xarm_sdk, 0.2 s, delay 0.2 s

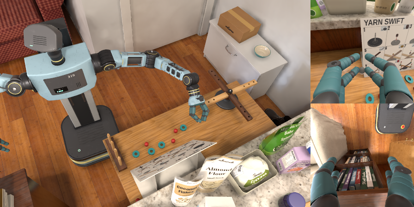R 323 -425 932, 0 0 -100, 0 100 0, 112, tips 19 -66 131, 19 66 131, -19 66 131, -19 -66 131. L 533 605 916, 83 -6 -56, -7 -100 1, 10, tips 18 13 131, 19 -13 131, -19 -14 132, -19 13 131. Base. Camera 1039 108 2087, -49 22 -84, 38 92 2
right.set_servo_cartesian([322.6, -424.9, 931.9, -179.9, -0.1, 180.0])
right.set_gripper_position(850)
right.move_thumb(18.6, -65.9, 131.2)
right.move_index(18.6, 65.7, 131.2)
right.move_middle(-18.6, 65.7, 131.2)
right.move_ring(-18.6, -65.7, 131.2)
left.set_servo_cartesian([533.0, 604.5, 916.1, 179.3, -55.9, -3.3])
left.set_gripper_position(75)
left.move_thumb(18.3, 13.3, 130.9)
left.move_index(18.6, -12.8, 130.8)
left.move_middle(-18.6, -13.9, 131.6)
left.move_ring(-18.6, 13.4, 131.2)
base.move(0.0, 0.0, 0.0)

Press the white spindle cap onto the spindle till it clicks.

right.set_servo_cartesian([322.3, -425.4, 931.7, -180.0, -0.1, 180.0])
left.set_servo_cartesian([532.9, 604.0, 916.5, 179.5, -56.0, -3.5])
left.move_middle(-18.6, -3.4, 127.8)
left.move_ring(-18.6, 2.6, 127.3)
base.move(-3.7, 113.4, 5.0)
